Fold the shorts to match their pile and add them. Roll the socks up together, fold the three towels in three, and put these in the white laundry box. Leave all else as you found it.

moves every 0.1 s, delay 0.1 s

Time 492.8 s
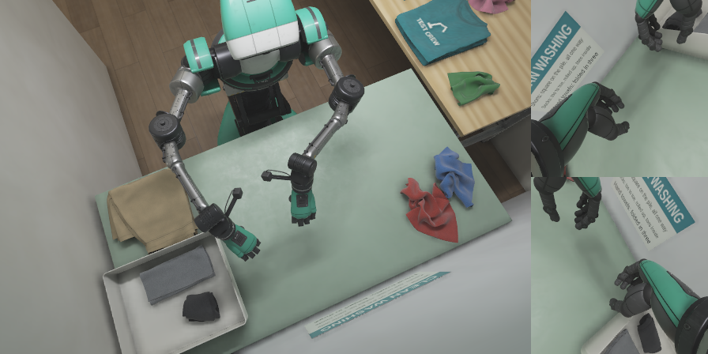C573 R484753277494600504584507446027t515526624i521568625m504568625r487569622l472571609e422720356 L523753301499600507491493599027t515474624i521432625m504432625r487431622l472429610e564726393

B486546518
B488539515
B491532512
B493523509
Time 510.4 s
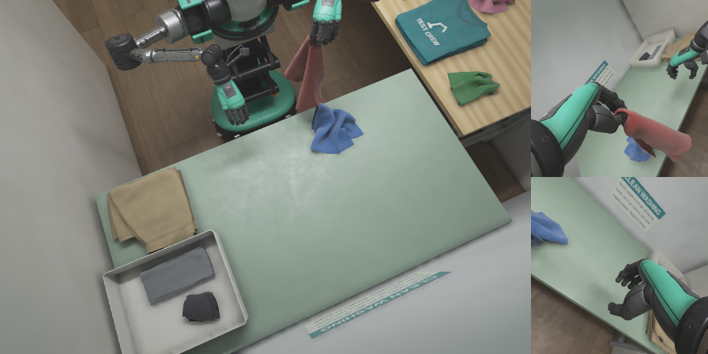C573 R472746385504600491548490413043t515518624i521576625m504576625r487577622l472579609e375718428 L533695419495597476519525595000t517457623i524443626m505445625r487450621l472448610e586714493

hold
hold
hold
hold
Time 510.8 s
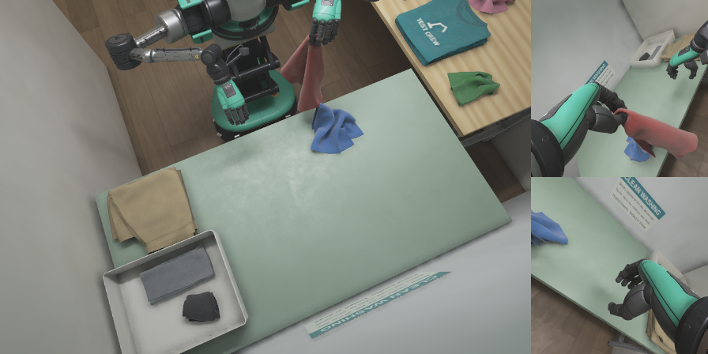C573 R472746385504600491548490413043t515518624i521576625m504576625r487577622l472579609e375718428 L533695419495597476519525595000t517457623i524443626m505445625r487450621l472448610e586714493

hold
hold
hold
hold
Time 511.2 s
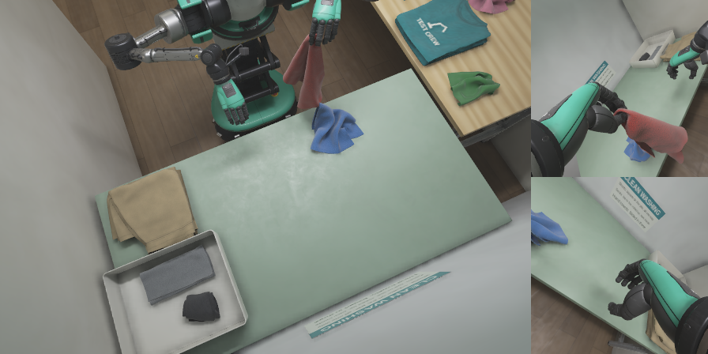C573 R472746385504600491548490413043t515518624i521576625m504576625r487577622l472579609e375718428 L533694419495597476519525595000t517457623i524443626m505445625r487450621l472448610e586714493

hold
hold
hold
hold
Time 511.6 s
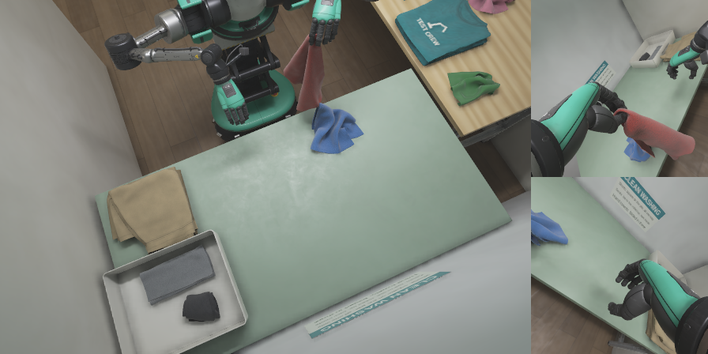C573 R472746385504600491548490413043t515518624i521576625m504576625r487577622l472579609e375718428 L533695419495597476519525595000t517457623i524443626m505445625r487450621l472448610e586714493

hold
hold
hold
hold
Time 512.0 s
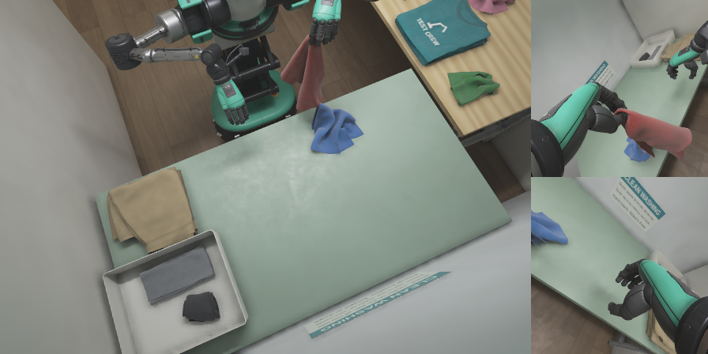C573 R472746385504600491548490413043t515518624i521576625m504576625r487577622l472579609e375718428 L533695419495597476519525595000t517457623i524443626m505445625r487450621l472448610e586714493

hold
hold
hold
hold
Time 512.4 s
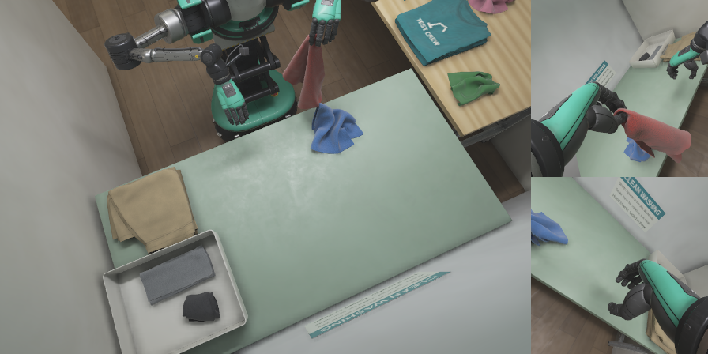C573 R472746385504600491548490413043t515518624i521576625m504576625r487577622l472579609e375718428 L533695419495597476519525595000t517457623i524443626m505445625r487450621l472448610e586714493

hold
hold
hold
hold
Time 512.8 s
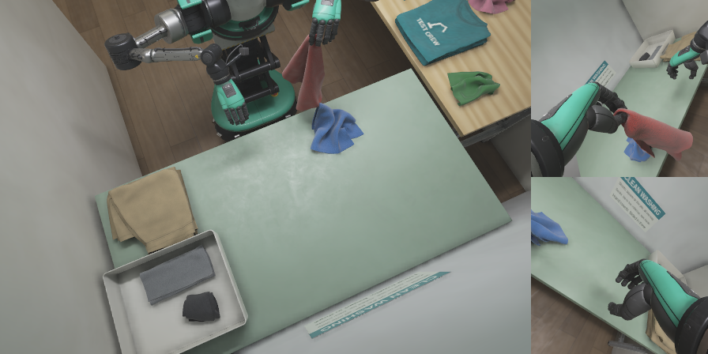C573 R472746385504600491548490413043t515518624i521576625m504576625r487577622l472579609e375718428 L533695419495597476519525595000t517457623i524443626m505445625r487450621l472448610e586714493

hold
hold
hold
hold
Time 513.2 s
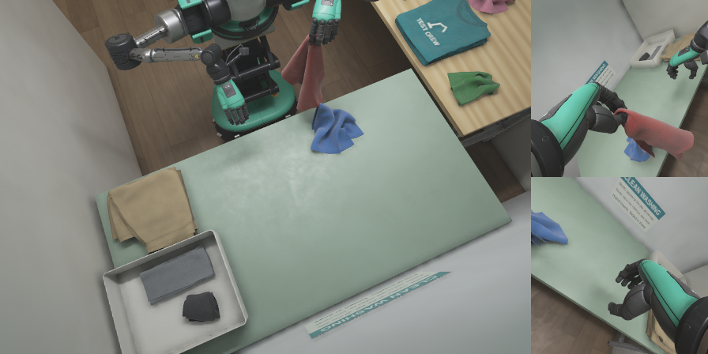C573 R472746385504600491548490413043t515518624i521576625m504576625r487577622l472579609e375718428 L533695419495597476519525595000t517457623i524443626m505445625r487450621l472448610e586714493

hold
hold
hold
hold
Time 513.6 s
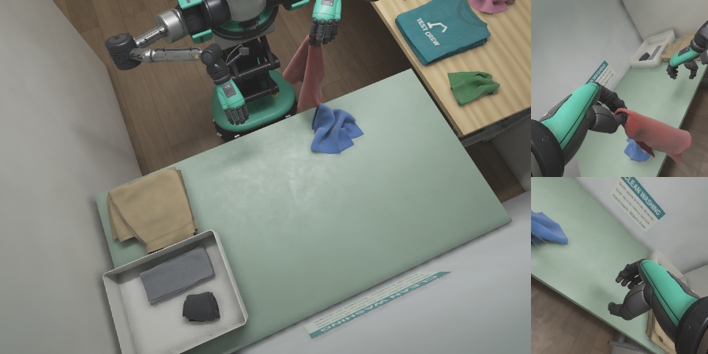C573 R472746385504600491548490413043t515518624i521576625m504576625r487577622l472579609e375718428 L533695419495597476519525595000t517457623i524443626m505445625r487450621l472448610e586714493

hold
hold
hold
hold
